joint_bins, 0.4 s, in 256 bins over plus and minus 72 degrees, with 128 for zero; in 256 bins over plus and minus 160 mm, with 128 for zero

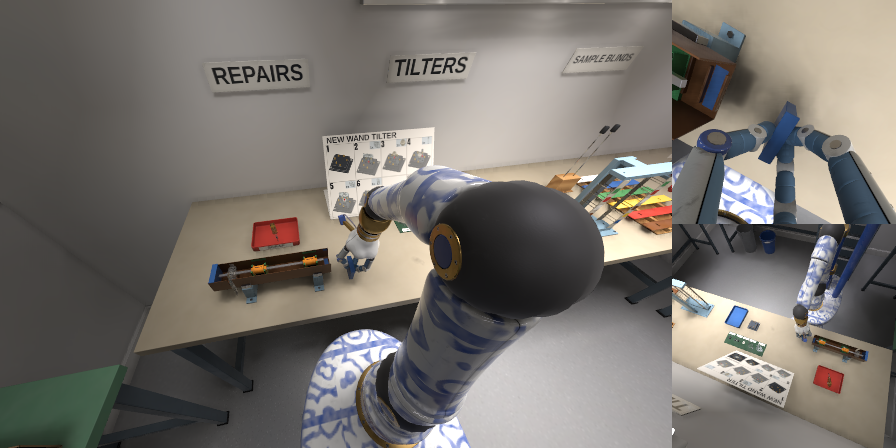R joints -26 0 -32 131 14 47 76, 380 10 899, 7 17 -98, -2 -98 -18, 6, tips 0 -18 146, 6 5 145, -5 5 146. Torso joints 434. Base. Head -11 46. Camera 20 135 1460, 68 -14 -72, -20 -98 0

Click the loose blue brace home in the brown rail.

125 116 137 113 112 151 151 14 128 128 128 128 128 128 128 128 128 128 128 128 128 128 128
